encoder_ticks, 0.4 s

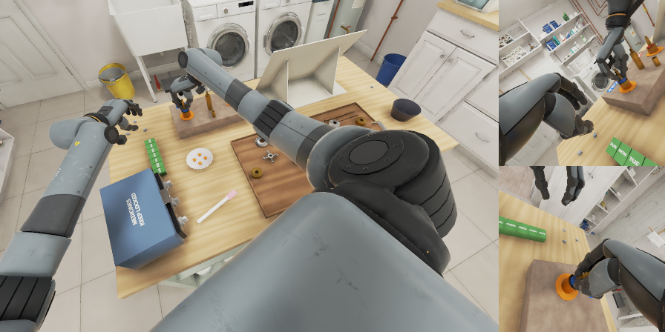R joints 49 28 -13 50 60 -61 -42, 757 -261 102, 10 5 -99, 75 66 11, 2, tips 17 37 123, 24 57 124, 6 54 124, -14 43 56. L joints 50 14 -42 65 48 -29 -5, 744 -79 148, 33 -33 -88, -62 63 -47, 32, tips 17 -23 124, 26 -71 125, 6 -71 124, -15 -71 121. Torso joints 772. Base. Head -40 57. Camera 103 -46 634, 42 -36 -83, -65 -76 0
2607,2362,1896,2618,2736,1358,1571,2,17,37,123,24,57,124,6,54,124,-14,43,56,2622,2208,1568,2785,2590,1715,1994,32,17,-23,124,26,-71,125,6,-71,124,-15,-71,121,772,0,0,2048,1590,2691

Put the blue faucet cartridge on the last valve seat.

2680,2356,1896,2485,2808,1326,1420,0,20,60,113,23,41,118,6,47,121,-13,42,57,2624,2207,1567,2782,2594,1716,1992,32,17,-22,124,26,-71,125,6,-70,125,-15,-71,121,772,0,0,2048,1590,2691
